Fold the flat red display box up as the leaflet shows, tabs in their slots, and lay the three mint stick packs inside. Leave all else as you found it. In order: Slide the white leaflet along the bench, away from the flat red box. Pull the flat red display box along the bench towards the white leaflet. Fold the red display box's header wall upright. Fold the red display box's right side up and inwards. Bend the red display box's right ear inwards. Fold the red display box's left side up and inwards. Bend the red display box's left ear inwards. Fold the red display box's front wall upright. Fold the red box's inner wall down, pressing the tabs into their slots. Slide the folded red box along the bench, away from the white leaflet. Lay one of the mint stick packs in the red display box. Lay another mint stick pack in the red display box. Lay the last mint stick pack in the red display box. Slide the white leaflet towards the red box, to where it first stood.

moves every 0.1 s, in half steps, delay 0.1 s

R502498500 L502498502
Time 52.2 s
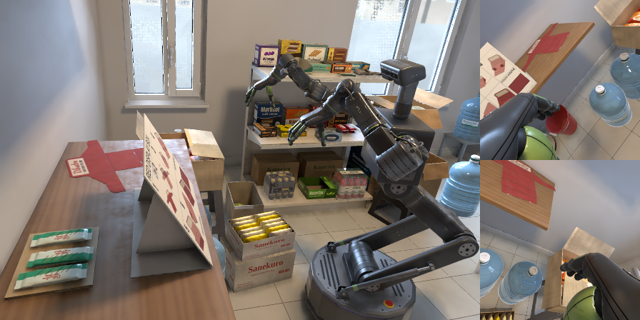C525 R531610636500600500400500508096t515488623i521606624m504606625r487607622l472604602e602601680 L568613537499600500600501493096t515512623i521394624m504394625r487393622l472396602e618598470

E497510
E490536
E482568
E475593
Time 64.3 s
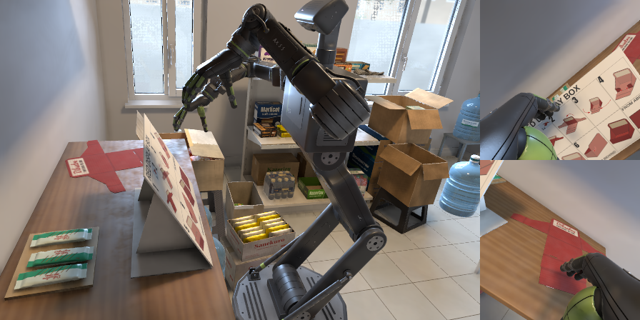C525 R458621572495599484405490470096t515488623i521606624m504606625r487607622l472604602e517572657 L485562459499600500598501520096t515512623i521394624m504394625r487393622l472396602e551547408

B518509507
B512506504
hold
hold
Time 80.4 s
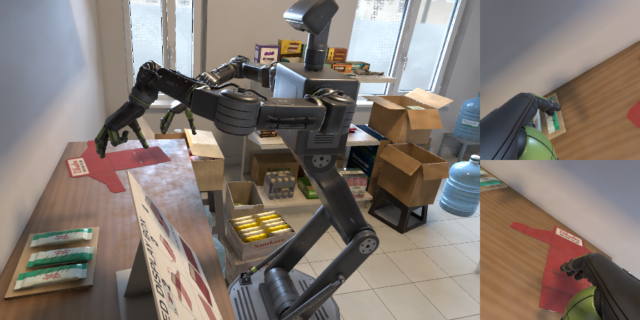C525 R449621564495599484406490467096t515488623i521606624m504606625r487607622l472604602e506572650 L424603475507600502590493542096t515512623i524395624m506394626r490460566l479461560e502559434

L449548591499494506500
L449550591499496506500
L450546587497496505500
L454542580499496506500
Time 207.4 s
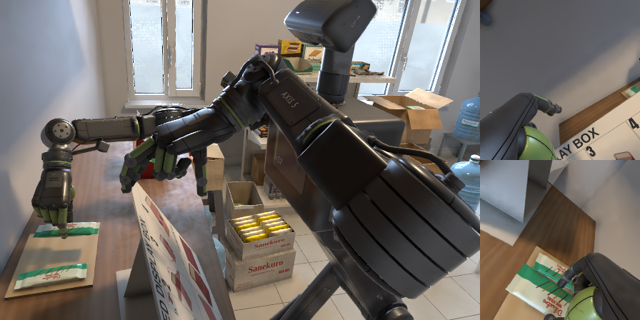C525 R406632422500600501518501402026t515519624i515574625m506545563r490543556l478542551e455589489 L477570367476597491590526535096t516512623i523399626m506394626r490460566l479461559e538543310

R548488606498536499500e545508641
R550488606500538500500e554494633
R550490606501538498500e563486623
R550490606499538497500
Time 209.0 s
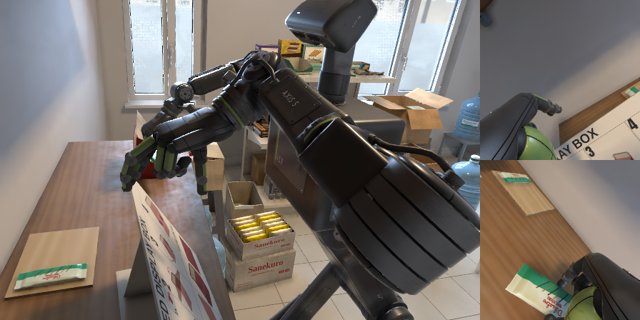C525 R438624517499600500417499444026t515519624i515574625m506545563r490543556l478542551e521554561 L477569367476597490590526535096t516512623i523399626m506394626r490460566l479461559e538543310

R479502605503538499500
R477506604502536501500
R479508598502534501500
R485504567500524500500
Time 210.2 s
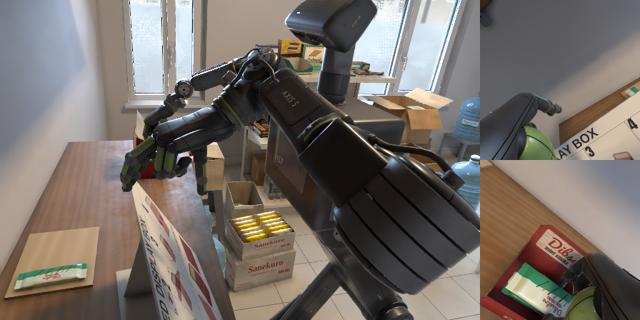C525 R431627546500600500403500477026t516519624i515574625m506545563r490543556l478542551e524551561 L477569367476597490590526535096t516512623i523399626m506394626r490460566l479461559e538543310

R476554490
R483550493
R493546496
R501540498t500511499
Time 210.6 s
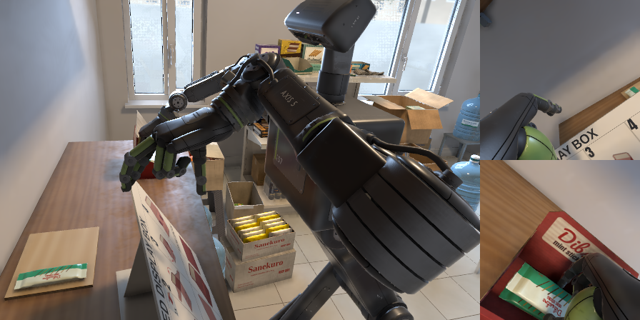C525 R426639545500600500403500477026t516519624i515574625m506545563r490543556l478542551e517557561 L477569367476597490590526535096t516512623i523399626m506394626r490460566l479461559e538543310

R504530499
R504522499t500507499i501493499
R503510499t500502500i500498500
Rt500499500i500502500
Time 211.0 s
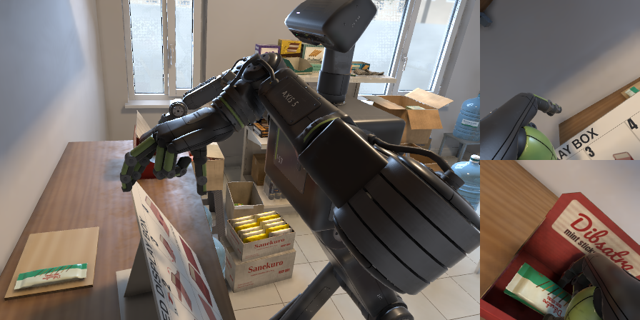C525 R426645545500600500403500477026t516518624i515574625m506545563r490543556l478542551e514560561 L477569367476597490590526535096t516512623i523399626m506394626r490460566l479461559e538543310

Rt501497500i500504500
Rt500494500i500506500m500500501r500499501l500500501
R500498500t500494500i500506500m500499505r500498504
Rt499496500i500504500m500500506r500499503l501498505
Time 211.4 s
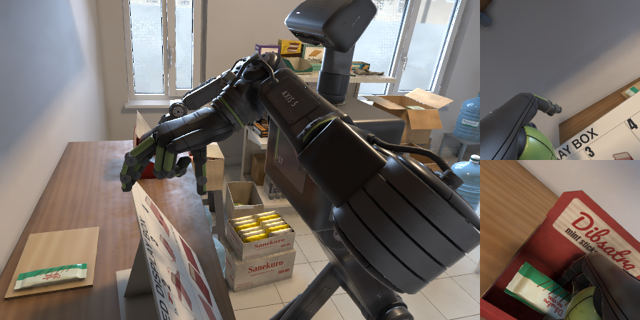C525 R426645545500600500403500477033t516513624i515580625m506544564r490542557l478542552e514560561 L477569367476597490590526535096t516512623i523399626m506394626r490460566l479461559e538543310

Rm500500506r500499506l500499503
Rm500500506r500499505l501497504
Rm500499505r500500504l501498503
Rr500500502l501499503
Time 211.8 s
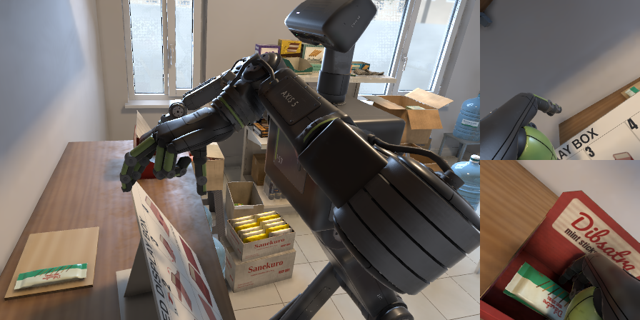C525 R426645545500600500403500477037t515511624i515582625m506544572r490541563l478539556e514560561 L477569367476597490590526535096t516512623i523399626m506394626r490460566l479461559e538543310

Rr500500502
hold
Rl500501501
hold
R501496496
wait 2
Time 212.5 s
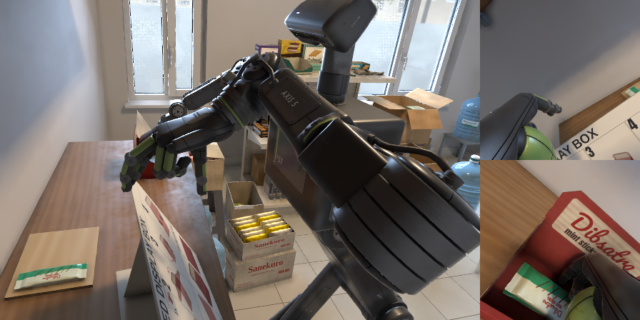C525 R426645545500600500403500477037t515511624i515582625m506543574r490541565l479539559e514560561 L477569367476597490590526535096t516512623i523399626m506394626r490460566l479461559e538543310

R503478497
R505456497
R515440501
R527434500500498500500
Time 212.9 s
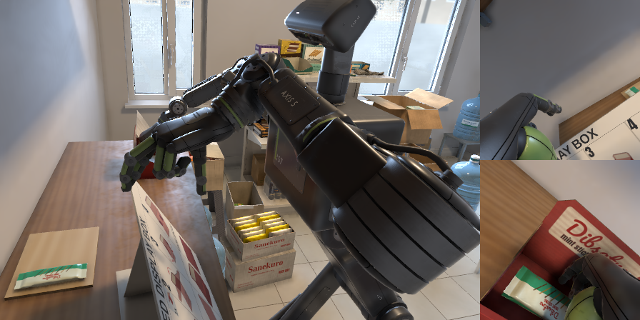C525 R426641545500600500403500477037t515511624i515582625m506543574r490541565l479539559e515558561 L477569367476597490590526535096t516512623i523399626m506394626r490460566l479461559e538543310

R539430491497492501500
R545432472496482501500
R539452439494466500500
R530472409489454501500t500499500i500501500
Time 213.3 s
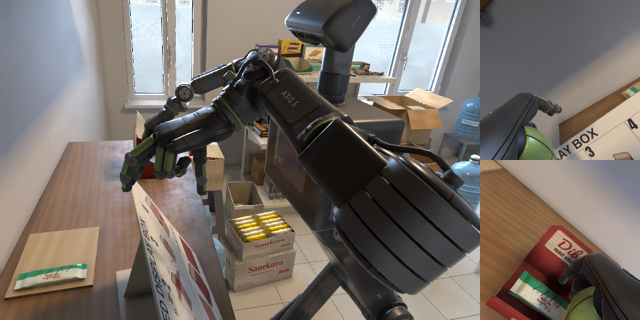C525 R433627542499600499404499470037t515511624i515582625m506543574r490541565l479539559e525551561 L477569367476597490590526535096t516512623i523399626m506394626r490460566l479461559e538543310

R524486392487446500500
R521488389489444501500
R513488389491448501500
R505490388491452501500t500499500i500501500
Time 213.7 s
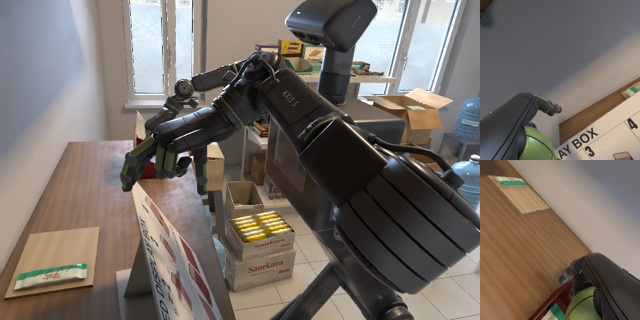C525 R439623521500600492422495437038t515510624i515583625m506543574r490541565l479539559e525555562 L477569367476597490590526535096t516512623i523399626m506394626r490460566l479461559e538543310

R495496387493454502500
R483500389495458503500
R472504392499464502500
R463506393501470504500t500499500i500501500
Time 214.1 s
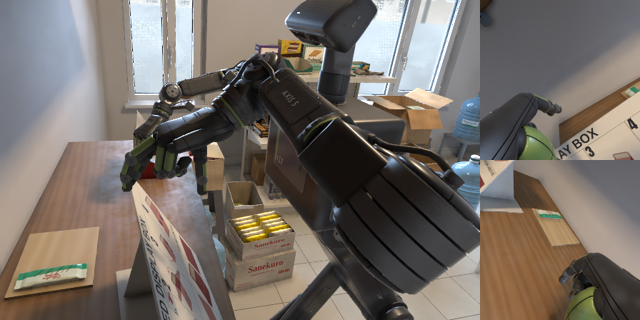C525 R437622497503599488448491415039t515509624i515584625m506543574r490541565l479539559e510565560 L477569367476597490590526535096t516512623i523399626m506394626r490460566l479461559e538543310

R460506395501472504500
R460506395501470504500e405548444
R462506397501470504500
R464506398501472504500t500499500i500501500
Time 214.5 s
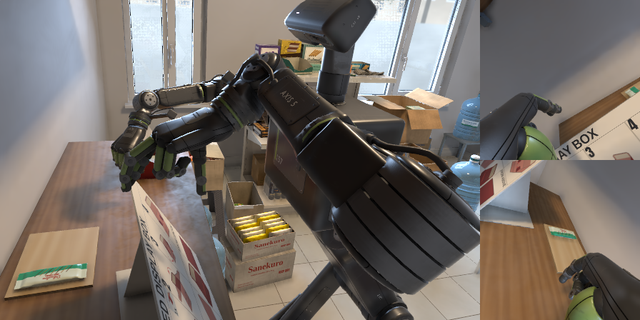C525 R429624474503599489469491405040t515509624i515585625m506543574r490541565l479539559e489577551 L477569367476597490590526535096t516512623i523399626m506394626r490460566l479461559e538543310

R467506399501474504500
R469504402503476505500
R471506402503476505500
R471506400503476503500t500499500i500501500
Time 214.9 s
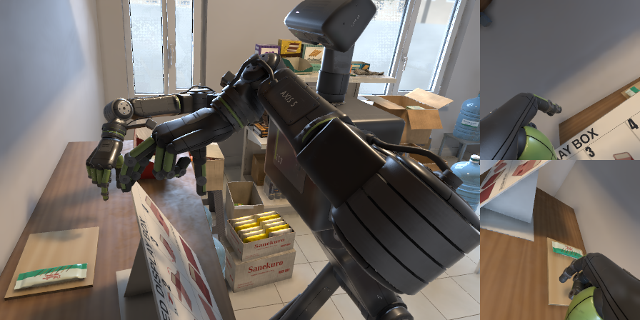C525 R421626452503600491489491401041t515508625i515585625m506543574r490541565l479539559e472584533 L477570367476597490590526535096t516512623i523399626m506394626r490460566l479461559e538543310

R473506401503476503500
R475506402505478504500e450498394
R476506404505480504500e459492392
R478504407505480504500t499499500i500501500
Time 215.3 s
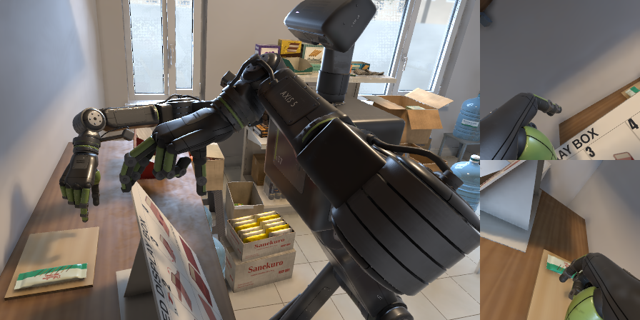C525 R414628431503600494507494400042t516507625i515586625m506543574r490541565l479539559e459586511 L477570367476597490590526535096t516512623i523399626m506394626r490460566l479461559e538543310

R478506407505478504500
R477506408503478505500
R480504420503482505500t500499500
R484502432503488505500
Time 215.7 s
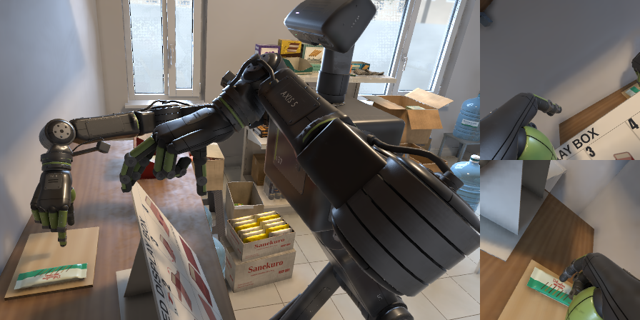C525 R409630411501600498523498403043t515507625i515587625m506543574r490541565l479539559e454584484 L477569367476597490590526535096t516512623i523399626m506394626r490460566l479461559e538543310

R487502443502490507500
R493500468501494504500
R501498492499498502500
R501498504
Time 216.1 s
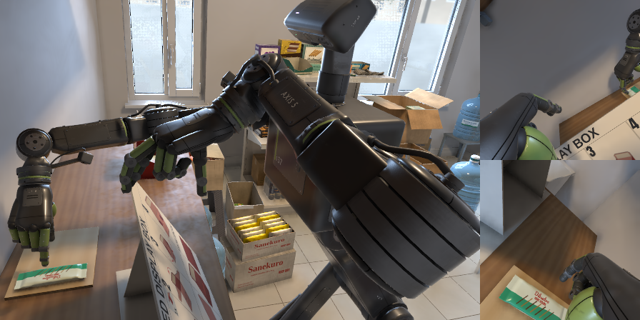C525 R405631398498600500531500405044t515506625i515587625m506543574r490541565l479539559e456580463 L477570366476597490590526535096t516512623i523399626m506394626r490460566l479461559e538543310

hold
hold
hold
hold
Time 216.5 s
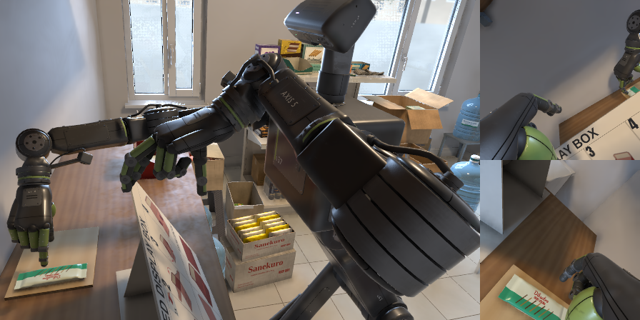C525 R405631398498600499531500405044t515506625i515587625m506543574r490541565l479539559e456580463 L477569367476597490590526535096t516512623i523399626m506394626r490460566l479461559e538543310

R504498506
hold
hold
hold
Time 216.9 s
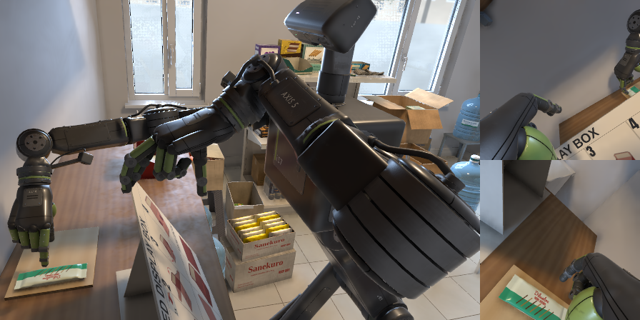C525 R405631399498600500531500405044t515506625i515587625m506543574r490541565l479539559e456581464 L477570367476597490590526535096t516512623i523399626m506394626r490460566l479461559e538543310

hold
R506524502t500502500i500498500
R506550502t500503500i500494500
R506558502i500498500
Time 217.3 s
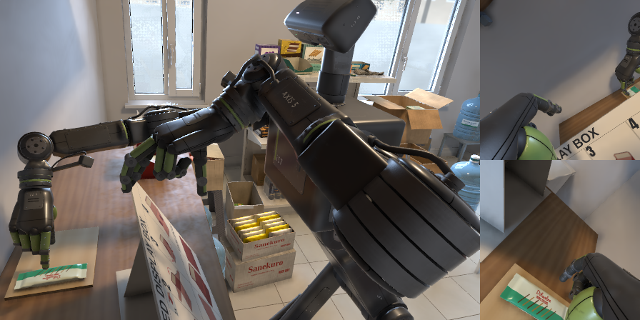C525 R406635399498600500531500405042t515507625i515586625m506543574r490541565l479539559e456581464 L477570367476597490590526535096t516512623i523399626m506394626r490460566l479461559e538543310

R504546501499502502500t500503500i500496500
R504538501499502504500t500501500i500501500
R503528503
R505516504499500502500
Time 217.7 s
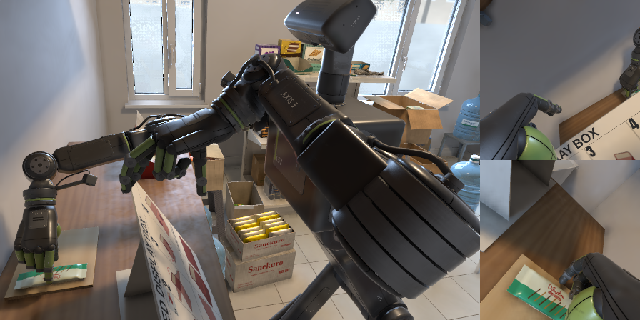C525 R406645398497600499530500405038t515510625i515583625m506543574r490541565l479539559e458587462 L477570367476597490590526535096t516512623i523399626m506394626r490460566l479461559e538543310

hold
hold
Rt500504500i500494500
hold
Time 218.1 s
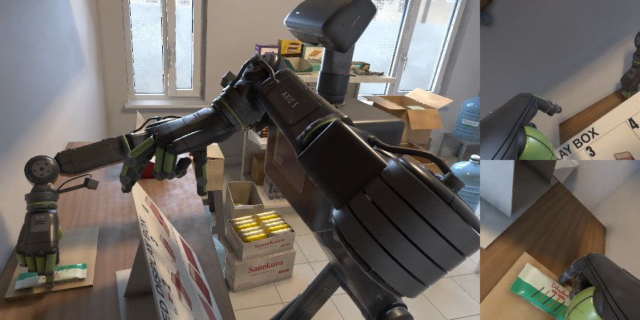C525 R406647398496600499530500405039t515510625i515584625m506543574r490541565l479539559e458588462 L477570367476597490590526535096t516512623i523399626m506394626r490460566l479461559e538543310

Ri500495500
Rt500503500i500495500
Rt500503500i500495500
Rt500504500
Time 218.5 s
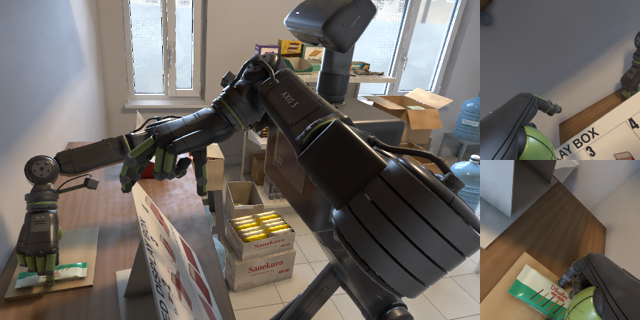C525 R406647398496600499530500405030t515514625i515576625m506543574r490541565l479539559e458588462 L477570367476597490590526535096t516512623i523399626m506394626r490460566l479461559e538543310

Rt500504500i500496500
Rt500502500i500498500
Rt501506499i501494499m500500499r500500499l500500499
Rt501510498i501490498m500500497r500500497l501500497
Rt501511498i501489498
Rt501512498i501488498m500500497r500500497l501501497
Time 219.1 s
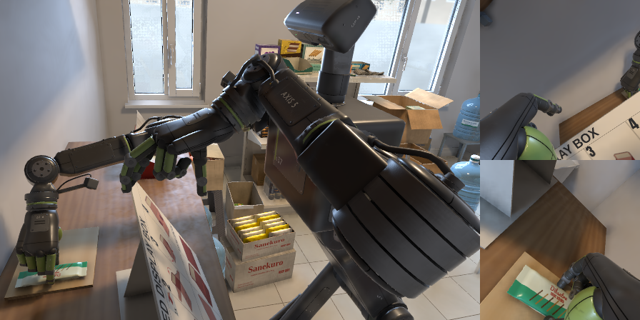C525 R406647398496600499530500405026t515517624i515573625m506543572r490541564l479539557e458588462 L477570367476597490590526535096t516512623i523399626m506394626r490460566l479461559e538543310

R503496503m500500497r500500497
Rt500511499m500500497l500500498
Rm500500497r500500497l500500498
hold
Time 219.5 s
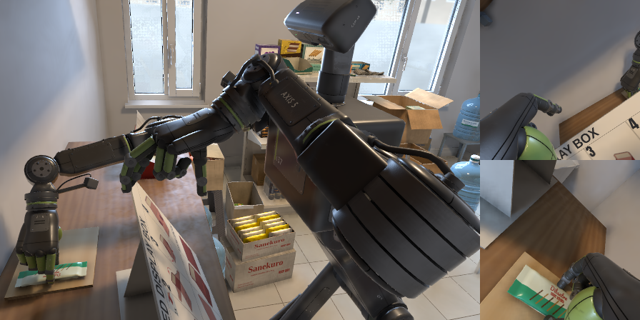C525 R406647398496600499530500405026t515517624i515573625m506543568r490541560l479540555e458588462 L477570367476597490590526535096t516512623i523399626m506394626r490460566l479461559e538543310

Rm500500497r500501497l500501498
hold
hold
R503476503t501512498m500501498r500501498l500501499
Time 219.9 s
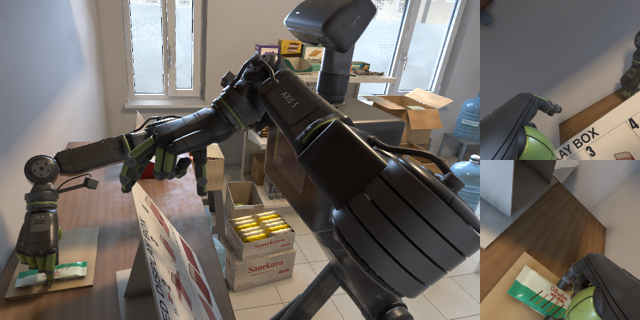C525 R406647398496600499530500405026t515517624i515573625m506543565r490541557l479541552e458588462 L477570367476597490590526535096t516512623i523399626m506394626r490460566l479461559e538543310

R503454505501500498500
R505436518502502494500e486468523
R508432534502506494500
R511450558501514496500
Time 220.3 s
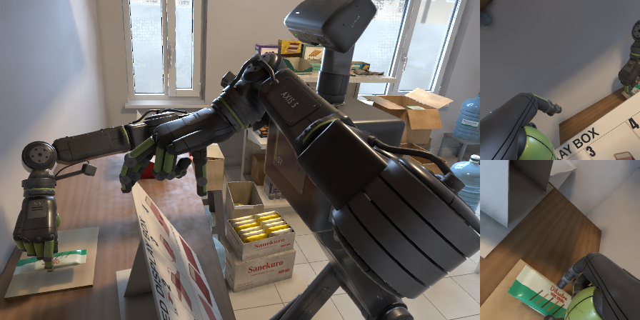C525 R406637400499600500529501404026t515517624i515573625m506544563r490542556l478542551e456584465 L477570367476597491590526535096t516512623i523399626m506394626r490460566l479461559e538543310

R516476574501522498500
R520488588498526499500
R522490602498530499500
R524490613500534500500
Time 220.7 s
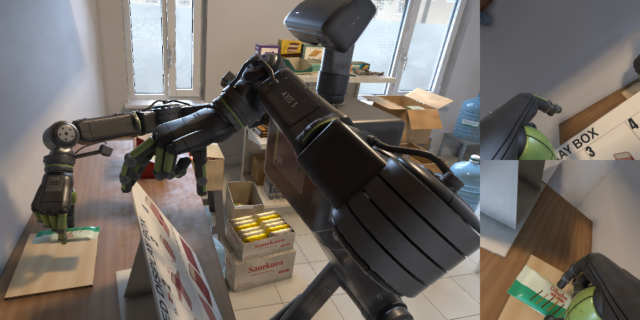C525 R409631417499600500513500401026t515517624i515573625m506544563r490542556l478542551e454585490 L477570367476597490590526535096t516512623i523399626m506394626r490460566l479461559e538543310

R525488617500536500500e537492632
R525488617499536497500e547486622
R526488616499536497500e556484613
R526490616500536500500
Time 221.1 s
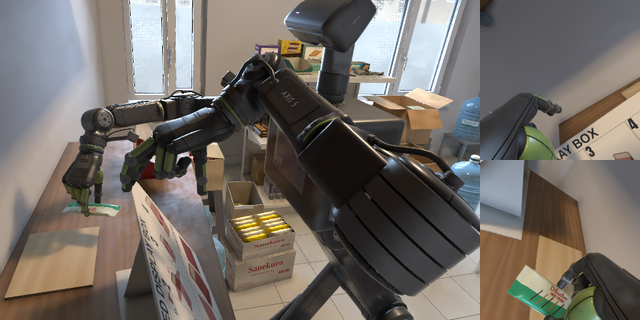C525 R414629442500600500486500401026t515517624i515573625m506544563r490542556l478542551e463584520 L477569367476597490590526535096t516512623i523399626m506394626r490460566l479461559e539543310

R523490617502536501500
R523488617501536498500
R528488616501538498500
R532488615500542500500
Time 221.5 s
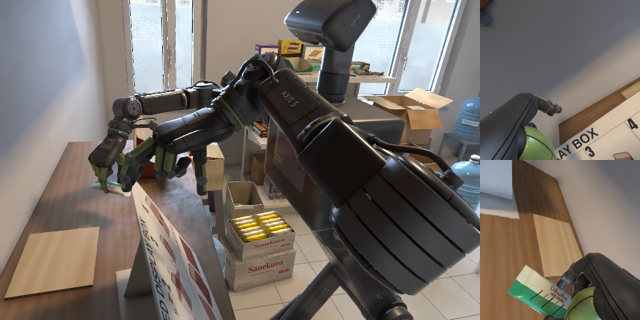C525 R419627468500600500459500409026t515517624i515573625m506544563r490542556l478542551e478580541 L477569367476597490590526535096t516512623i523399626m506394626r490460566l479461559e538543310

R538488611500550500500
R545486607500556500500
R554486599500560500500
R553488595501560498500
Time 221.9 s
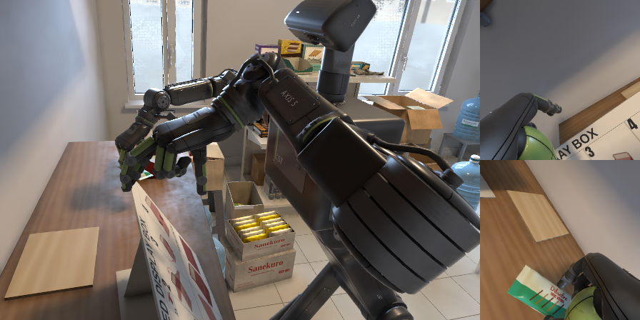C525 R428625492499600500428499431026t515517624i515573625m506544563r490542556l478542551e499571556 L477569367476597490590526535096t516512623i523399626m506394626r490460566l479461559e538543310

R546490599501556498500e593456524
R534494603502548501500e584466514
R516496606502538501500e570474510
R501500608500526500500
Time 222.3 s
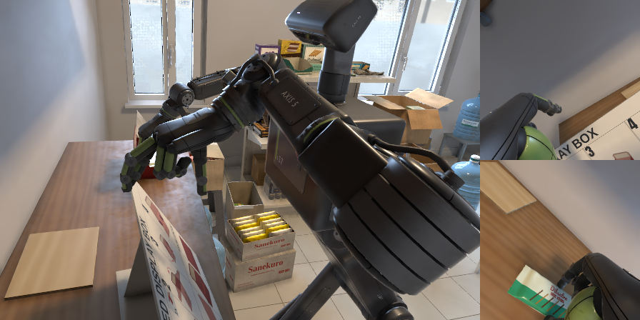C525 R436624514499600500407499464026t515517624i515573625m506544563r490542556l478542551e520561562 L477569367476597490590526535096t516512623i523399626m506394626r490460566l479461559e538543310

R489504606501516498500
R484506602501510498500
R481502599500506500500
R484502587500506500500
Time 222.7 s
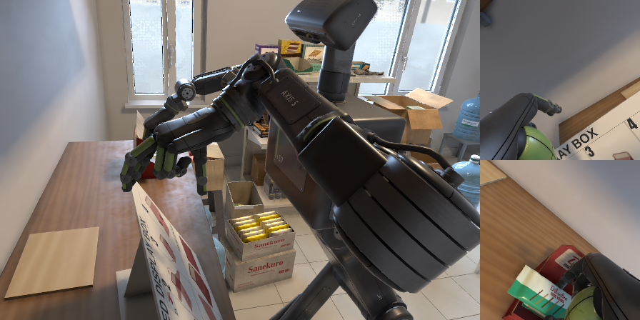C525 R434625537500600500403500475026t515517624i515573625m506544563r490542556l478542551e527558563 L477570367476597490590526535096t516512623i523399626m506394626r490460566l479461559e538543309

R491500548
R498498512
hold
R503496497502500501500
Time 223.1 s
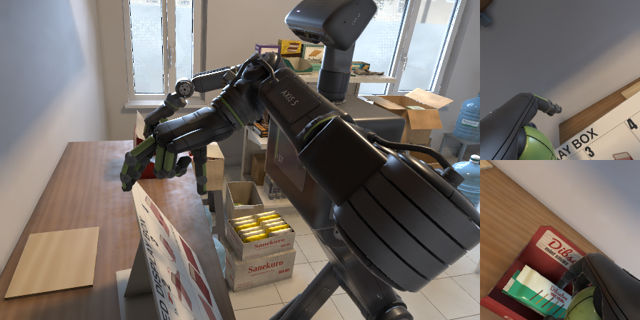C525 R432625546500600500403500477026t515517624i515573625m506544563r490542556l478542551e527558563 L477569367476597490590526535096t516512623i523399626m506394626r490460566l479461559e538543309

hold
hold
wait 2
R499498496
hold
